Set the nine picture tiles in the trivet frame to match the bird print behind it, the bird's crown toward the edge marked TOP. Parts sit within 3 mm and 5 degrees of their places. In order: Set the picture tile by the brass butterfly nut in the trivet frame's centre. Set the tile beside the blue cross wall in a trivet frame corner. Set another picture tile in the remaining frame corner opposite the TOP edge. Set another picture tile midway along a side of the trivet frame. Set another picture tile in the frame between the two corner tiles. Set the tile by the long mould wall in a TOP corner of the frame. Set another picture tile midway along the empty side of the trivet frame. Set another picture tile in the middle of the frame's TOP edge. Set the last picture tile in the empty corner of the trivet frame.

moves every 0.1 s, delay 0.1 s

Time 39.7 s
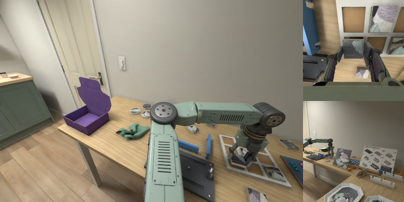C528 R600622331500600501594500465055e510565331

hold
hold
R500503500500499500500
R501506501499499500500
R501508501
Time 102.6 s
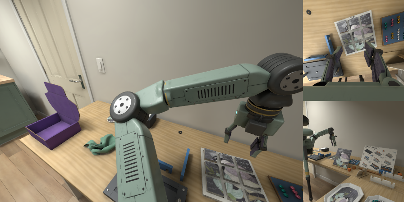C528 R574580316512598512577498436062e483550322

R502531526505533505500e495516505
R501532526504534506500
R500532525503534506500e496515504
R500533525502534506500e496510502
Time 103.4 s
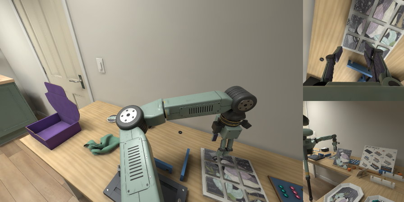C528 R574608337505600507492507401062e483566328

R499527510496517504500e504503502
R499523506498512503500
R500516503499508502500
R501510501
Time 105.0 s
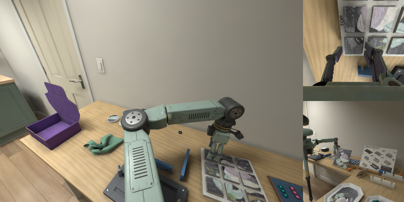C528 R574621341500600501466501406062e485571330

R501511500
R500511500
R500509500
R499507501500499500484
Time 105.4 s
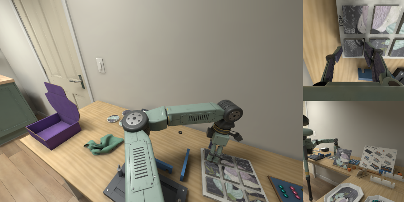C528 R575625341500600500466500406062e485573330

R500504501
R500502500500500500500
hold
hold
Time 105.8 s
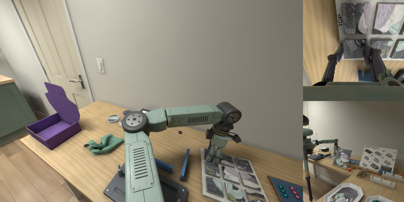C528 R575627341500600500467500406056e485574330

R500499500
R500497500
R500495499
R499495499
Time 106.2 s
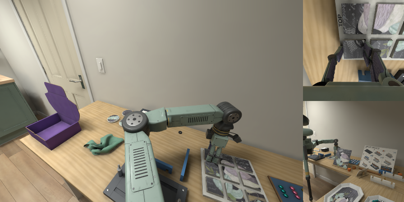C528 R575627341500600500467500406055e485574330

R499497498
R499498498
hold
hold
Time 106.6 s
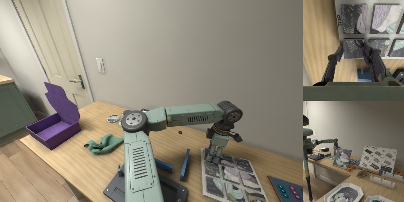C528 R574625340500600500467500406055e485573330

hold
R500501500497500501500
R499503500495500502500
R500504501
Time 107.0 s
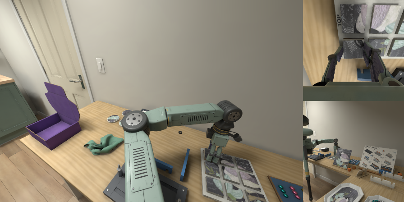C528 R574625340499600497467497406055e485573330

R500503500
R500503500
R500503500
R500503501
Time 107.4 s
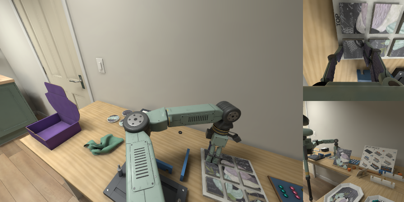C528 R574627340498600496467495406055e486574331

R500503500
hold
hold
hold
R500503500500500500510
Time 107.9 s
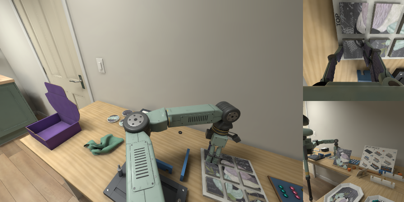C528 R574627340498600495467495406055e486575331

R500502500500500500505
R500501501
R500499501
R500494501
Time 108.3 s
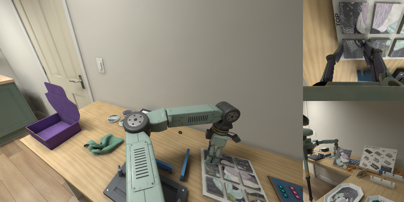C528 R574628341498600495467495406060e486575331

R500487500501500500529
R500477499
R500467497502500498500
R501457489505500495500
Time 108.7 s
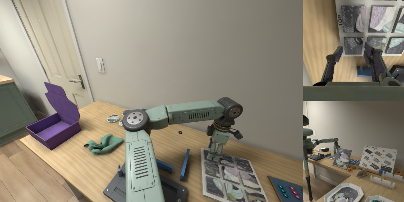C528 R574621340499600496467496406061e486572330

R501448479509500493500
R501442468510500493500
R500442462508500494500
R499443457505500495500
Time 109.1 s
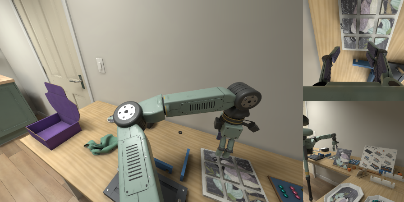C528 R574599330508599508467511406079e482561326

R498446456502500497500
R496450458501500498500
R496457464
R496467473500500500500
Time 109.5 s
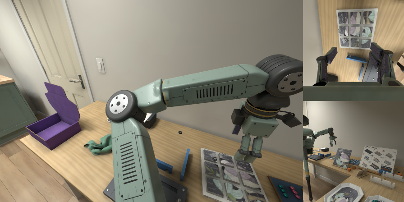C528 R573577313513598513468517407090e481548321

R497476480500500499500
R498483487
R498490493500500500500
R499496497
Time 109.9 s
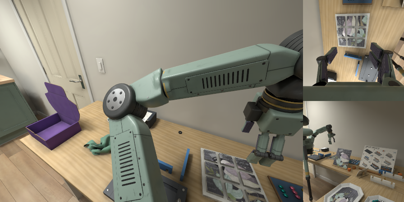C528 R572567306514598513468517407090e482542317

R500499499
hold
hold
hold
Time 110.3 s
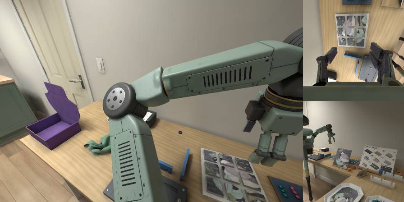C528 R571566305514598513468517407090e482541317

hold
hold
hold
hold
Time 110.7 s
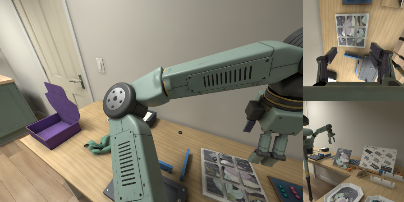C528 R571566305514598513468517407090e482541317

done
